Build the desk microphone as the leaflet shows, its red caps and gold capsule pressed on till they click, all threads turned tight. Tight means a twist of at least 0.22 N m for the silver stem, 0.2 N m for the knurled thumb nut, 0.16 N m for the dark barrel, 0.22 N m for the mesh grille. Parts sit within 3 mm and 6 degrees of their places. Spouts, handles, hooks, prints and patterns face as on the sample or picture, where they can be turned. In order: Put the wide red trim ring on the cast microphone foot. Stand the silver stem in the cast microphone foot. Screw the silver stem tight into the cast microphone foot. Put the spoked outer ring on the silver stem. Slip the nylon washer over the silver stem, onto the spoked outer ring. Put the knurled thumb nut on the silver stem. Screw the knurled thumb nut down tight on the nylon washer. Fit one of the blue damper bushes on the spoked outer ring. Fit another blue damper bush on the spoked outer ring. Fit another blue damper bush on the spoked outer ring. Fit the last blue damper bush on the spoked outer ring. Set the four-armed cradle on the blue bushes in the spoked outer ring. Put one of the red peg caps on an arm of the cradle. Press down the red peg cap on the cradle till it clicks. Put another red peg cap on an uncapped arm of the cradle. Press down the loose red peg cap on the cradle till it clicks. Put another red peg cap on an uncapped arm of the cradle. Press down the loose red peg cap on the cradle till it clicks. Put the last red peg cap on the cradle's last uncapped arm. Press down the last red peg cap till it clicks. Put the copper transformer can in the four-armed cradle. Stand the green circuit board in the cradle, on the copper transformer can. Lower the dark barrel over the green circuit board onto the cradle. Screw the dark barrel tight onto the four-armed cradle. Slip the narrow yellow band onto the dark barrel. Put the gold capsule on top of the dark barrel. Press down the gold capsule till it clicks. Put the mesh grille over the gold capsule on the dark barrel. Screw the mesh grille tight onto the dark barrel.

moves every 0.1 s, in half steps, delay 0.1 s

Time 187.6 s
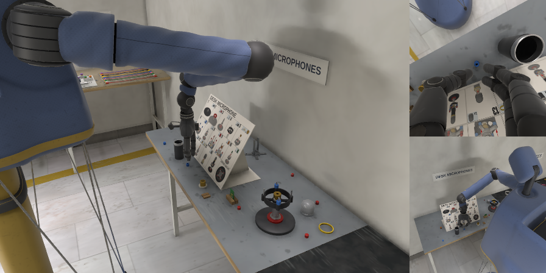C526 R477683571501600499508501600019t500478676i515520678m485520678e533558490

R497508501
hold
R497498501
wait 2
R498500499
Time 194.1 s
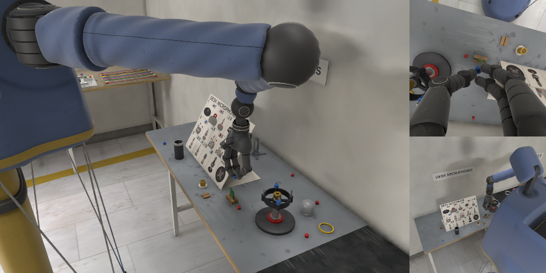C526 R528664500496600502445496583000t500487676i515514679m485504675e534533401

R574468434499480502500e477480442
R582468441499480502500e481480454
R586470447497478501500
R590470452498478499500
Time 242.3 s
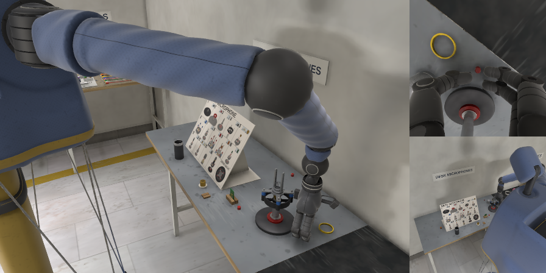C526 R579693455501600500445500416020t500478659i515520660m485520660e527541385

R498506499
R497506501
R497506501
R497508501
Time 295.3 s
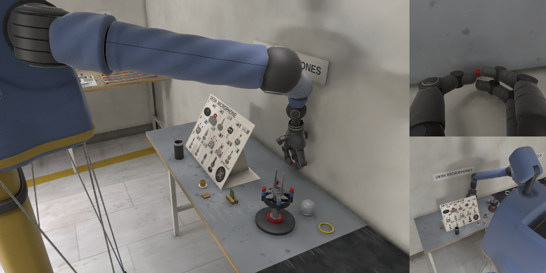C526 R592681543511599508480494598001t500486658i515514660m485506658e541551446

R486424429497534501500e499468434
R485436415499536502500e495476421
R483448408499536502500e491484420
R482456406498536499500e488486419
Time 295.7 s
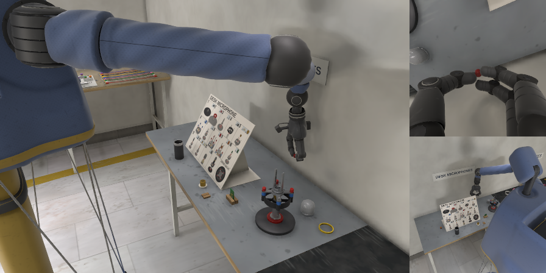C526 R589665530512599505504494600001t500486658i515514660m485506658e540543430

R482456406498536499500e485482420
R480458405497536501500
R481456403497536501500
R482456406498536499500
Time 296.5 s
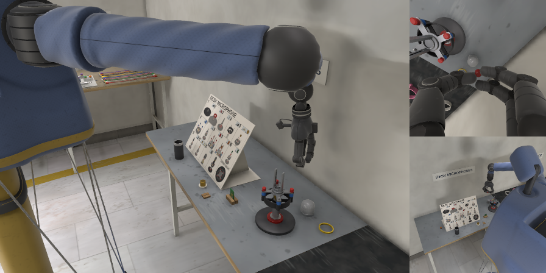C526 R582647489514599498553494585001t500486658i515514660m485506658e532532395

R457452416500536500500
R444458421499534502500
R435460429497534501500
R429484439498536499500
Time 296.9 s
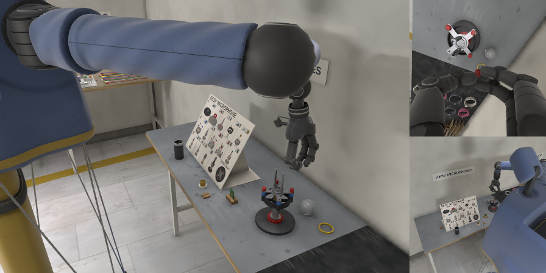C526 R575640473514599495570494571001t500486658i515514660m485506658e524530379

R428516448498536499500
R441550463497534501500
R463572480499530502500t500504499i500493497
R481574495502526501500
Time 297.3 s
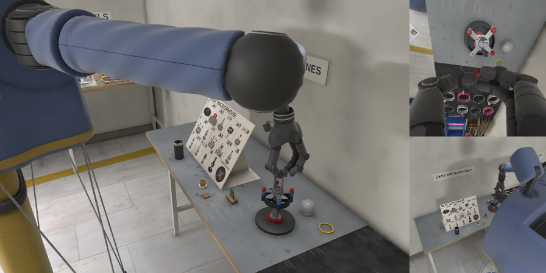C526 R560641460513599490587493548001t500486658i515514660m485506658e518532369

R489564500502522501500
R492548504502516501500
R495536502502510501500e515462518
R495524502503506499500e512456515
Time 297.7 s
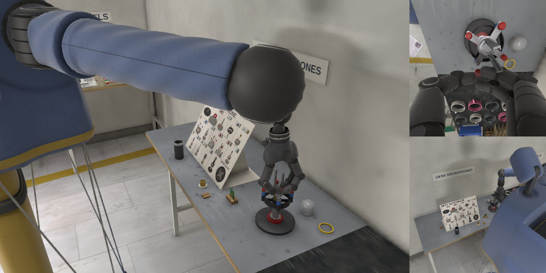C526 R557656459510599489594494533001t500486659i515513660m485506658e519537371

R497516501
R496512500
R498502499
hold
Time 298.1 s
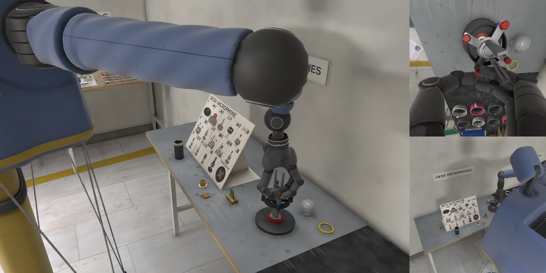C526 R557660459510599490595493530001t500486659i515513660m485506658e521531374

hold
hold
hold
hold
hold
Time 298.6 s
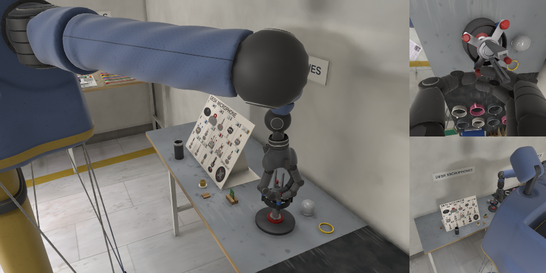C526 R557660459510599490595493531001t500486659i515513660m485506658e521531374

R497498501
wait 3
R496498500
R495502502
R495506502
R496506500
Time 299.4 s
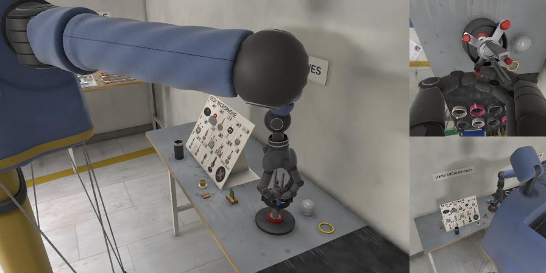C526 R557661459510599490595493531001t500486659i515513660m485506658e521532374

R497506501
R497506501
R497504501
hold
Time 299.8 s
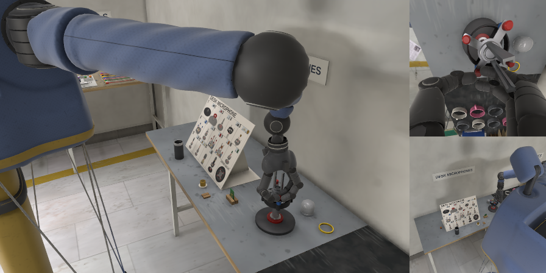C526 R557663460510599490595493531001t500486659i515513661m485506658e521532374

R497496501
hold
hold
hold
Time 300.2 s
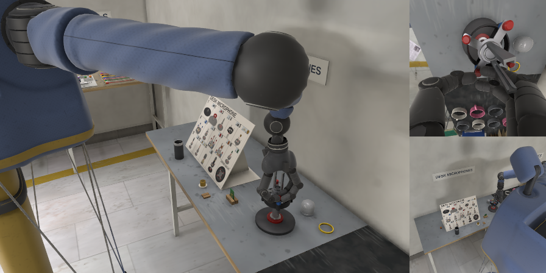C526 R557663460510599490595493531001t500486659i515513660m485506658e521533374

hold
hold
Rt500502499i500495498
Rt500501500i500499500
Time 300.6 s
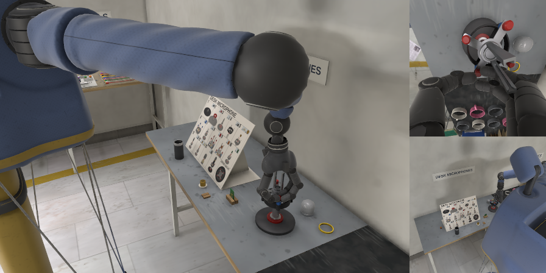C526 R557663460510599490595493531001t500486659i515513660m485506658e521533374

Rt500499500i500501500m500501500
Rt500497500i500503500m500503500
Rt500496500i500504500m500504500
Rt500496500i500504500m500505500
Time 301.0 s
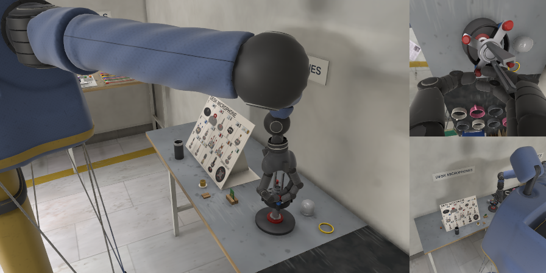C526 R557663460510599490595493531005t500484660i515516661m485508658e521533374

Ri500502500m500506501
Rt500499499i500499499m500506501
hold
Rt500501499m500503501
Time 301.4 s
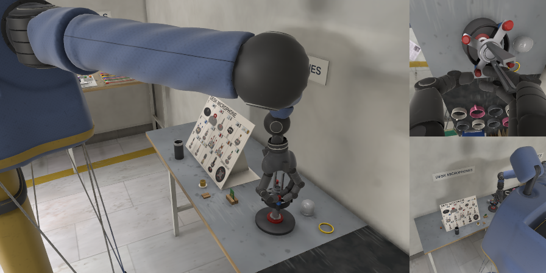C526 R557663460510599490595493531012t500481659i515518660m485514659e521533374

R496496499
R496490499
R497484501502504501500
R501480503507516505500
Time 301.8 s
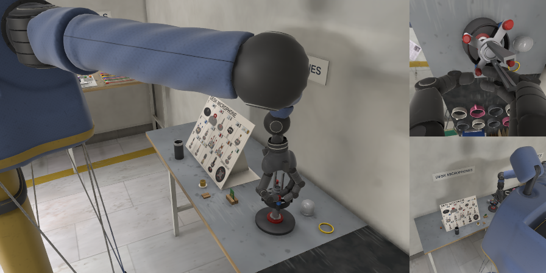C526 R557662459510599490595493530012t500482658i515517660m485516660e521532374

R507480505511526511500
R515486510515532512500
R520492514514530509500
R514502509509518505500
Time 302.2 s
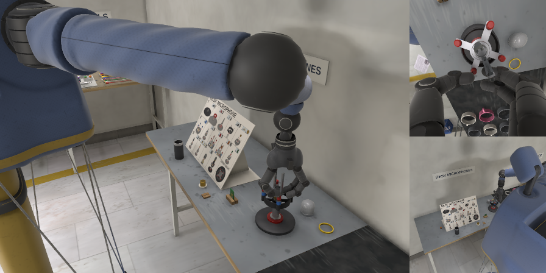C526 R559660461502600498599498511012t500482658i515517660m485516660e519532372

R502506505
R496508500
R494506500
R492510499
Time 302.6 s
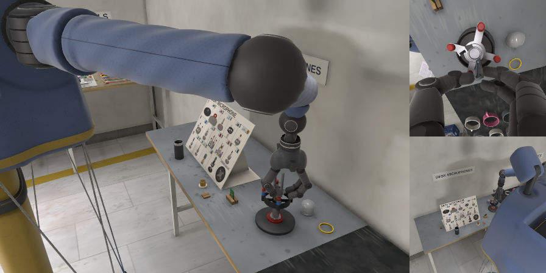C526 R560661462500600500600500506011t500483657i515517660m485516660e519533371

R492512499t500498502
R492514499t500497504
R494516500t500496505
R494518500t500495506
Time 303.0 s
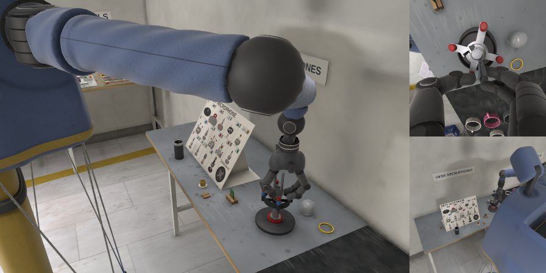C526 R560662462500600500600500506008t500486654i515517660m485516660e519533371

R494518500t500493508
Rt500492509
Rt500491510
Rt500489511
Rt500488512
R496514499t500487512
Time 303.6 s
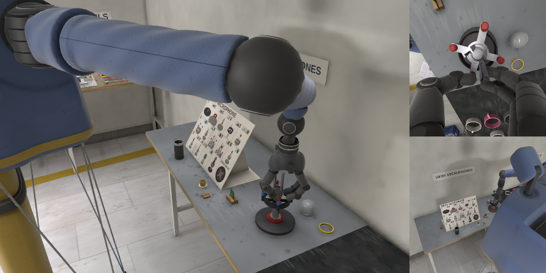C526 R559662462500600500600500507008t500486654i515517660m485516660e519534371

R503508499t500486513
R508500501
R508494501t500487511
R504490501t500482508i500506500m500507500
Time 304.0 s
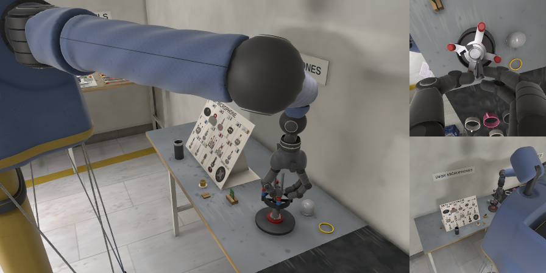C526 R561661462500600500600500507012t500482659i515517660m485516660e520533372

R497482501t500480506i500508500m500508500e499490497
R494468500t500482503
R494446500t500490500
R494426500t500508494
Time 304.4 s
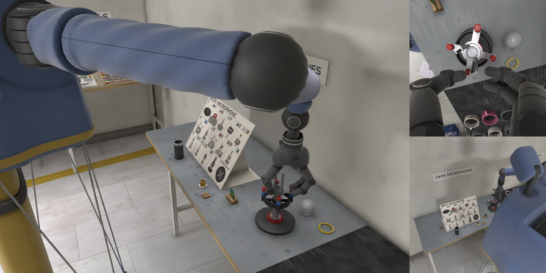C526 R562657462500600500600500507038t500463667i515523660m485523660e519531371

R494406504t500513493
R488400515498494499500e498470499
R468412535496482500500t500506497
R449436558494470498500e522470534
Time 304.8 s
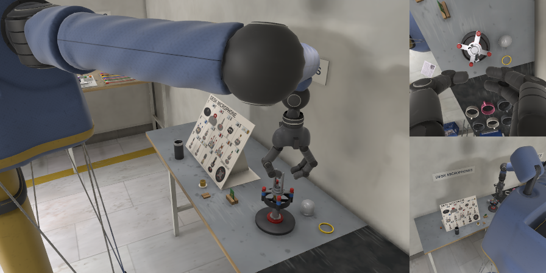C526 R561640463501600500600499508030t500472660i515525660m485524660e517527368

R434472574494464498500e532462552
R428498580494462498500e538452570
R424512583496460499500e540466577
R424516583497462497500e537486572
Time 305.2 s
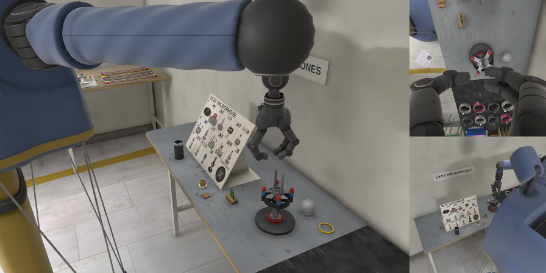C526 R551632475503600498596498528028t500474659i515525660m485524660e523518379

R423516580497464497500e537498578
R425516581497464497500e537500584
R430512585499464497500e535500590
R433512588499466497500e534500594
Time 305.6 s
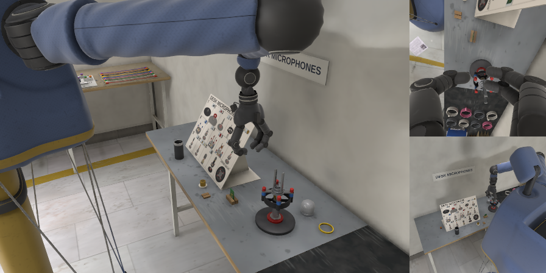C526 R534636494507600496583496556028t500474659i515525660m485524660e532515397

R436510591499468497500e531500601
R441510595500470496500e527502610
R446506599500472496500e523502611
R450504599500472496500e517500615
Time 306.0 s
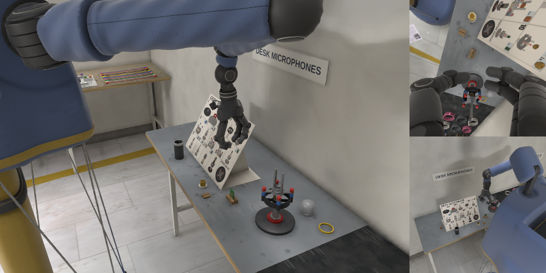C526 R521639513511599497567495574028t500474659i515525660m485524660e539515421

R454504600500474496500e512504611
R458502602502478494500e506504611
R458504602502480494500e501506613
R458500602501482496500e494492615
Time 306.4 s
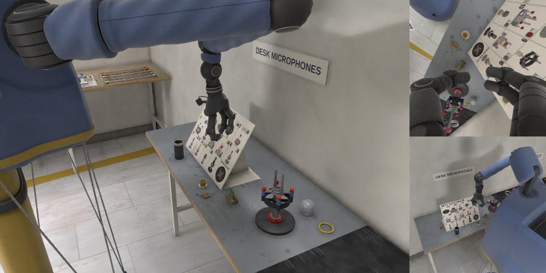C526 R512641535515599499552493585028t500474659i515525660m485524660e541514447

R455502603501486496500e484470624
R458502602501492498500e479474620
R458500602e478496609
R458502602500502500500e477512602
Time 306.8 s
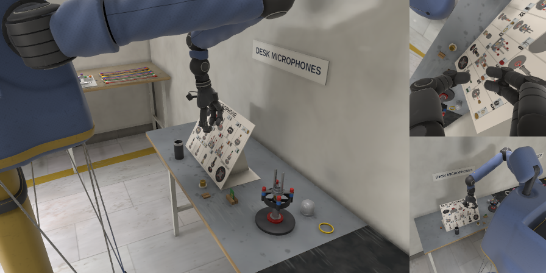C526 R503641556518598500543492590028t500474659i515525660m485524660e538509475

R460504602503504499500e471514602
R460502602503508499500e467514601
R458500602503510499500e467518594
R455502603500510500500e459506600
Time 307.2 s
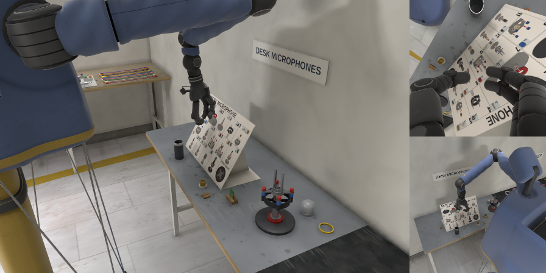C526 R495643578518598500546492589028t500474659i515525660m485524660e532511497

R455504603500512500500e446482606
R459502604501514498500e439482605
R459500604503516499500e444508594
R460502602503518499500e447524585
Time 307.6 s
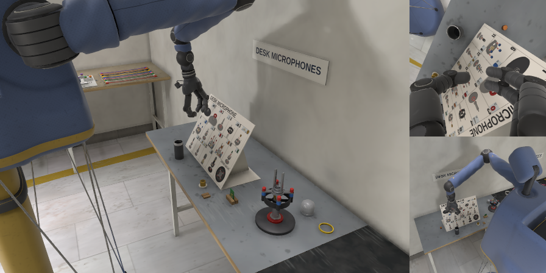C526 R487643600518598497553493584028t500474659i515525660m485524660e521509520

R458504602503518499500e443528583
R458506602503520499500e436532587
R462514601500520500500e433534584
R469530595500520500500
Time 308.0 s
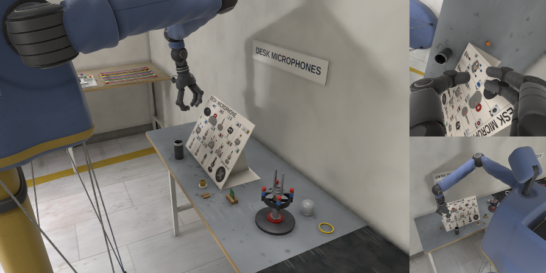C526 R479645621517598496564492576028t500474659i515525660m485524660e508514539

R484558577503522499500
R499582555503524497500
R516598527503524499500
R525602507503522499500
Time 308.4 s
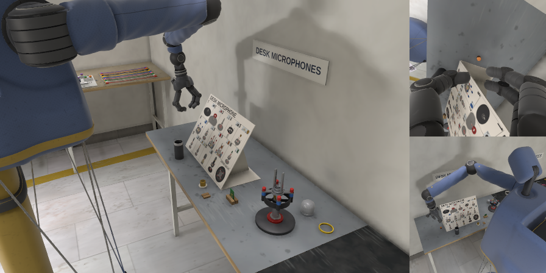C526 R475656638516598492576493564028t500474659i515525660m485524660e496526553

R529598491503514499500
R525586486503508499500
R520570480
R515556478
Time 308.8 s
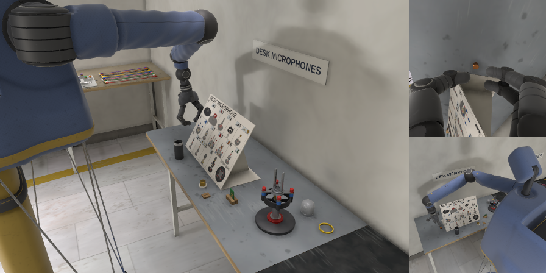C526 R481676639515598491583493555028t500474659i515525660m485524660e494543554

R512540479501500498500
R509530482
R507518488
R501510492
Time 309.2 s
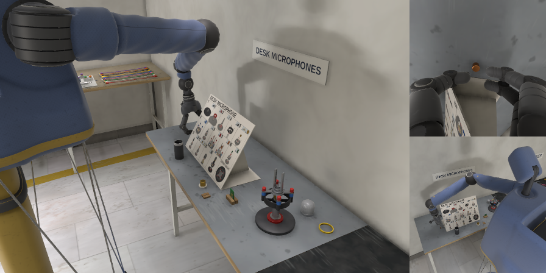C526 R484686635515598491583492554028t500474659i515525660m485524660e495549551

R500504496
R499502497
hold
hold
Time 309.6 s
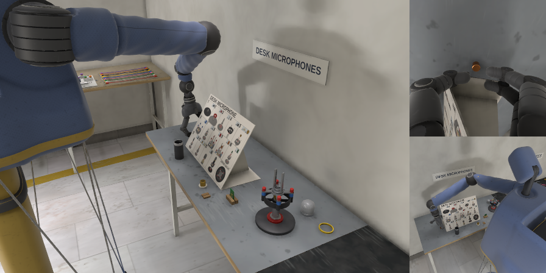C526 R484688634515598491583492554028t500474659i515525660m485524660e496551550

hold
R497504497
R497510497e497524497
R499522497e496542492
R501528498e493542495
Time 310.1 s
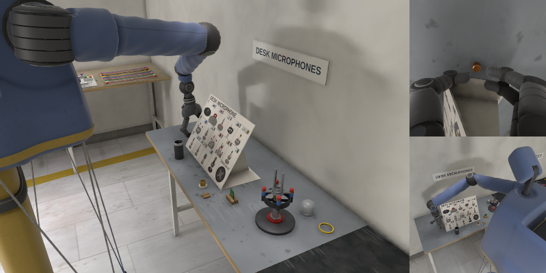C526 R484690633515598491583492554028t500474659i515525660m485524660e496552550

R500528496
R498518499
R496512499
R496506499
